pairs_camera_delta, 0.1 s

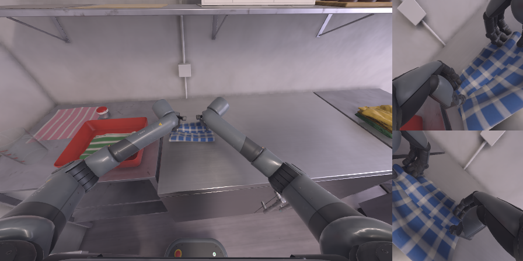R 61 -28 760, 1 72 70, -19 -68 70, 27, tips 17 25 123, 25 69 125, 6 68 124, -15 69 121. L -115 -20 752, -1 71 71, -9 70 -71, 27, tips 17 -25 124, 25 -69 125, 6 -68 125, -15 -68 121. Base. Head 0 46. Camera 558, 0 -70 -72

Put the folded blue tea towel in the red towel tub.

R: position x=+0 y=-8 z=-8 grip=+4 thumb thumb_x=+0 thumb_y=-3 thumb_z=+0 index index_x=+0 index_y=+2 index_z=+0 middle middle_x=+0 middle_y=+3 middle_z=+0 ring ring_x=+0 ring_y=+3 ring_z=+0 | L: position x=+0 y=-8 z=-8 rotation rx=+0.0 ry=-0.1 rz=+0.0 grip=+4 thumb thumb_x=+0 thumb_y=+3 thumb_z=+0 index index_x=+0 index_y=-2 index_z=+0 middle middle_x=+0 middle_y=-3 middle_z=+0 ring ring_x=+0 ring_y=-3 ring_z=+0 | head pan=+0.2 tilt=+0.0
